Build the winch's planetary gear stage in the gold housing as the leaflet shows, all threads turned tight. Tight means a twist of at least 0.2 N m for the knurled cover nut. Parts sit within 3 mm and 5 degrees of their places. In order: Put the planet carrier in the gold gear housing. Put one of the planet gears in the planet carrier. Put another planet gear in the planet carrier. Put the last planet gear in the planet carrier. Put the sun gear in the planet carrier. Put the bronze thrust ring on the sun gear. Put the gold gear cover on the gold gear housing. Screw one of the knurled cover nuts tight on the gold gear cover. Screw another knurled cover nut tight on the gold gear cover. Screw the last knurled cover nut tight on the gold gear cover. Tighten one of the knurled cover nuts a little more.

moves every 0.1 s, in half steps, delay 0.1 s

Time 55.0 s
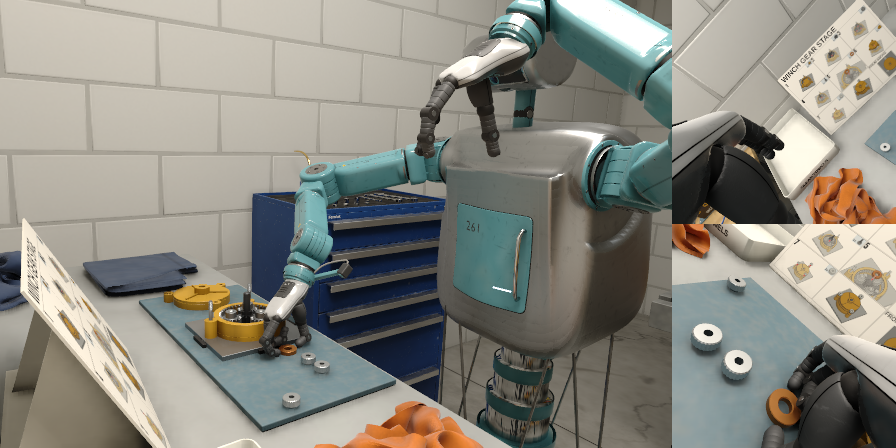C510 R481601474513598488434500425026t516519606i516575607m506544574e491530568 L539500414500600500587500549096t515512623i521394624m504394625e603494384

Ri501495501
Ri500496501
Rt500501500i500495500
Rt501503500i500500499
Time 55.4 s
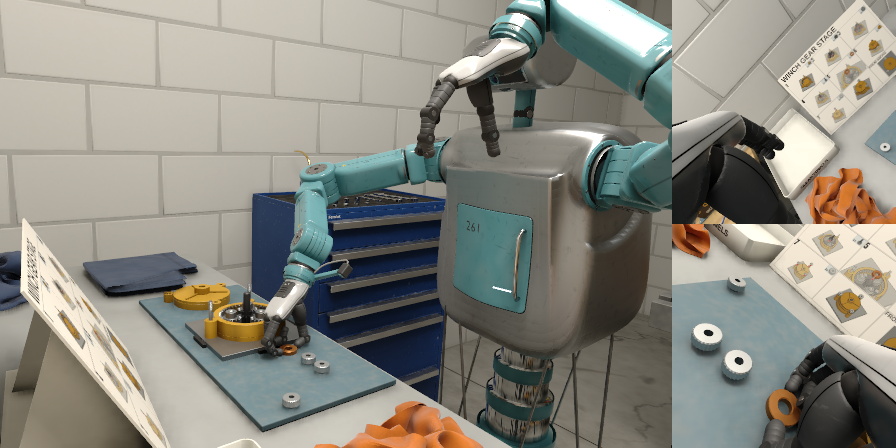C510 R481601474513598488434500425018t517523607i517569608m506544574e491530568 L539500414500600500587500549096t515512623i521394624m504394625e603494384

Rt500501499i500498499
Rt500502499i501496499m500500497
Rt500504498i501494498
R500496500m500500497
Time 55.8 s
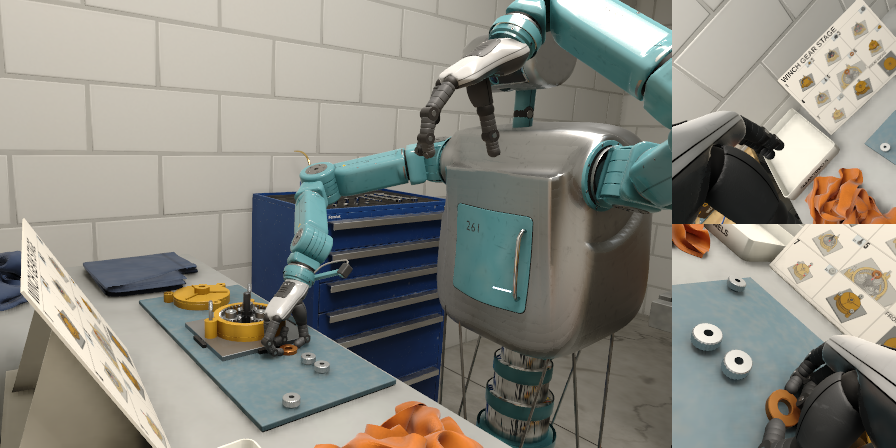C510 R481601474513598488434500425017t517523606i517568608m506544573e491530568 L539500414500600500587500549096t515512623i521394624m504394625e603494384

R500478500500498500500t500506499i501493498m500500497
R498454499m500500497
R498428499500494500500m500500497
R497408501500488500500m500500497e491440514
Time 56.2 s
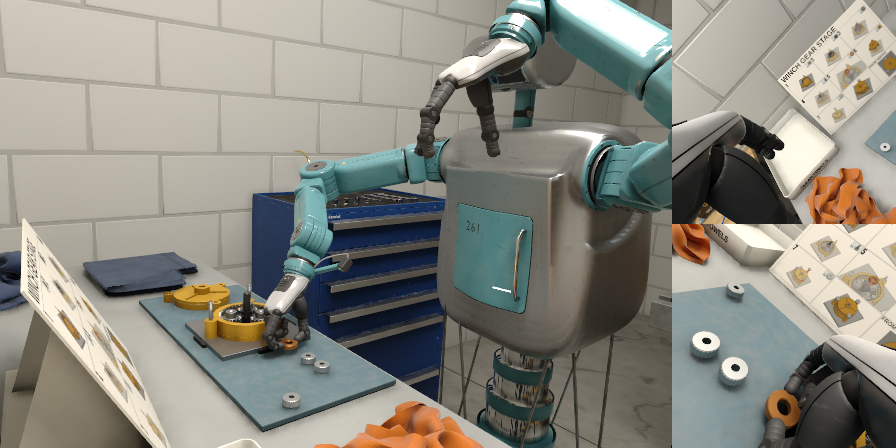C510 R481595474513598489435500424016t517524607i517567608m506544569e490525569 L539500414500600500587500549096t515512623i521394624m504394625e603494384

R492398507500484500500e493432519
R481402518500482500500m500500497e498438523
R456428537501482498500
R435456556501482498500m500500497
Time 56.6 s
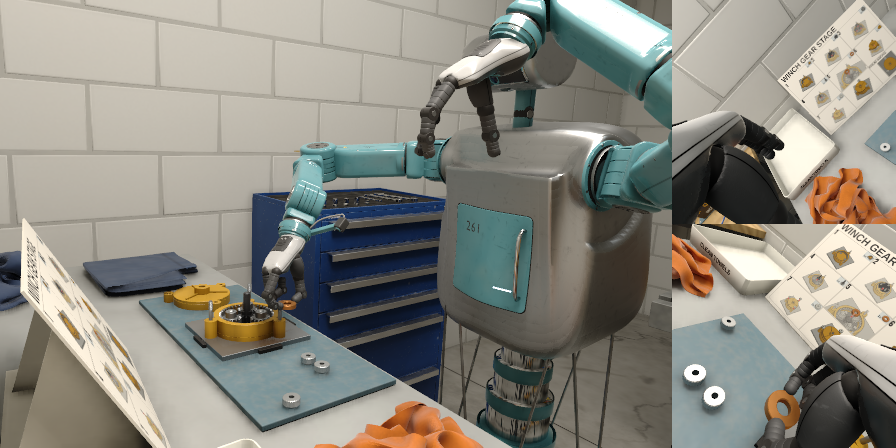C510 R479576476514599490443499418016t517524607i517567608m506544566e490515573 L540500414500600500587500549096t515512623i521394624m504394625e603494384

R423482566500482500500
R423498566500482500500
R435516556500486500500m500501499
R452526542500490500500
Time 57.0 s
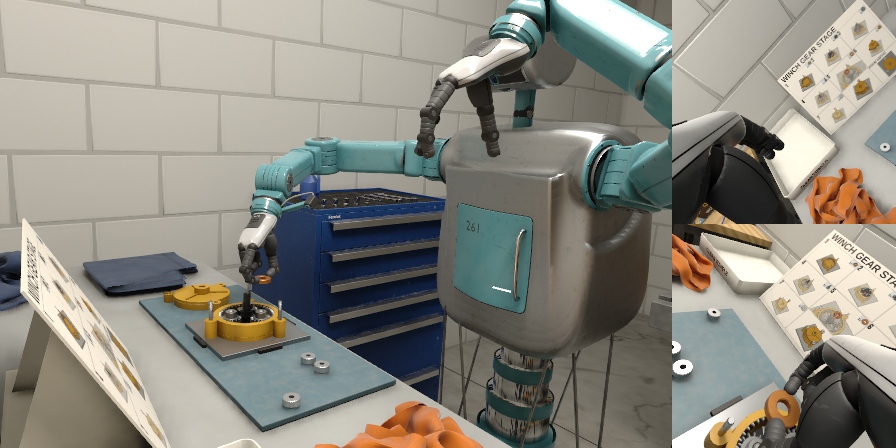C510 R464571489515598492454500411016t517524607i517568608m506544563e492513582 L539500414500600500587500549096t515512623i521394624m504394625e603494384

R474534523502494501500
R490530508
R498520499
hold
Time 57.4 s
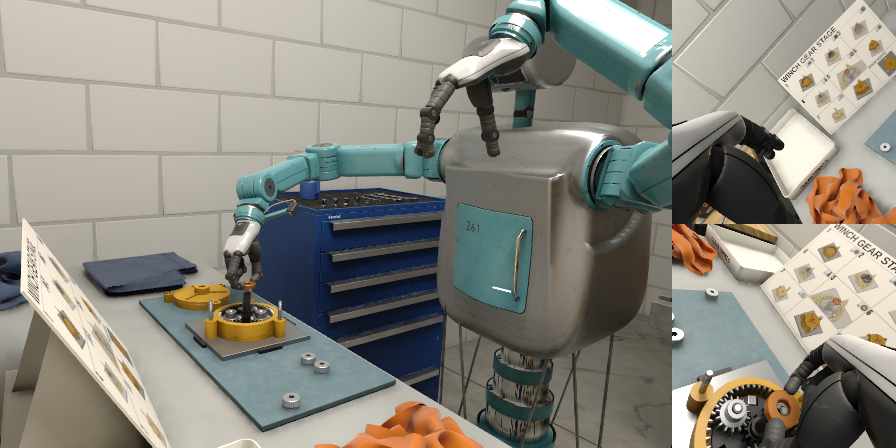C510 R458577495516598493458500409017t517524607i517568608m506545562e492517583 L539500414500600500587500549096t515512623i521394624m504394625e603494384

hold
R502498501500498500500
hold
R500500500
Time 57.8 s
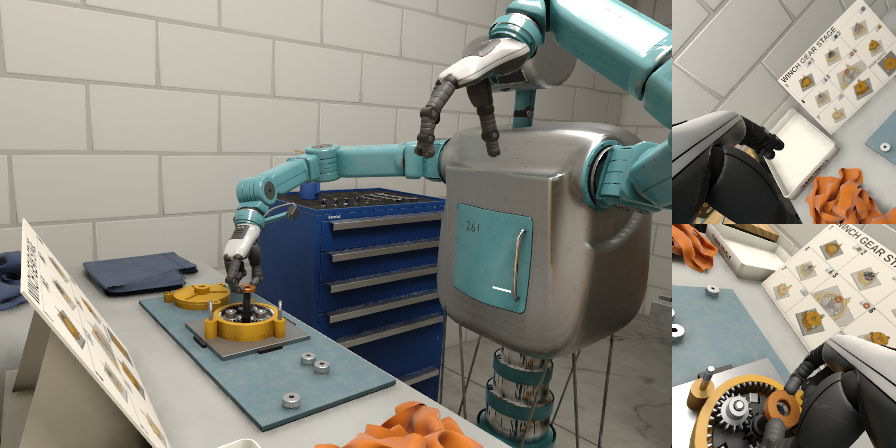C510 R458578495516599493459500409017t517524607i517568608m506545562e492517583 L539500414500600500587500549096t515512623i521394624m504394625e603494384

hold
hold
R499502497501500498500
R497506497
R499510497501500498500
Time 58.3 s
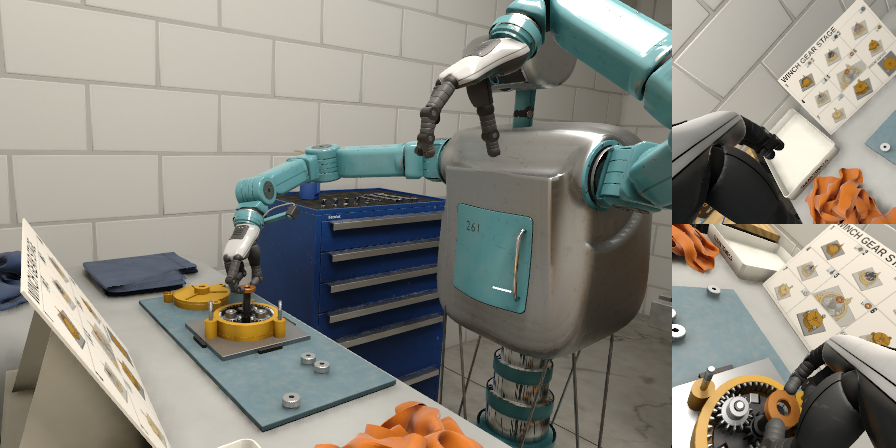C510 R458578495516598493459501409017t517524607i517568608m506545562e492517582 L539500414500600500587500549096t515512623i521394624m504394625e603494384

R500510500
R500510500
R500510500
R500512500e499498497
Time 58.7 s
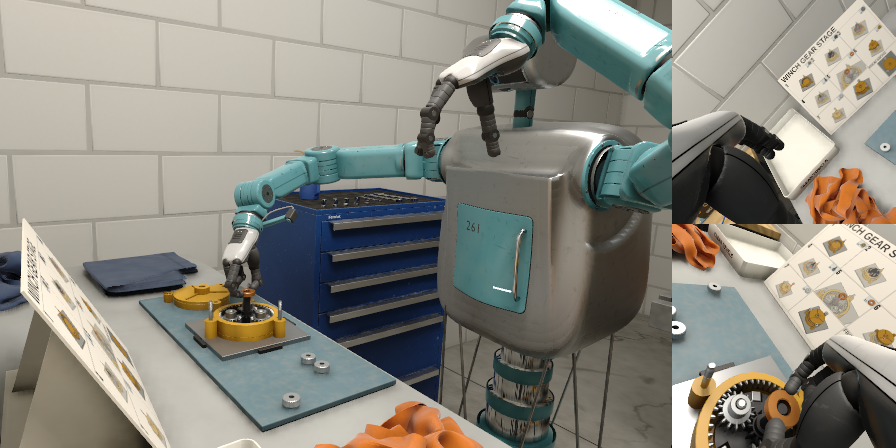C510 R458580494517598494459501409017t517524607i517567608m506545562e492518582 L540500414500600500587500549096t515512623i521394624m504394625e603494384

R500510500
R500508500
R500510500
R500512500
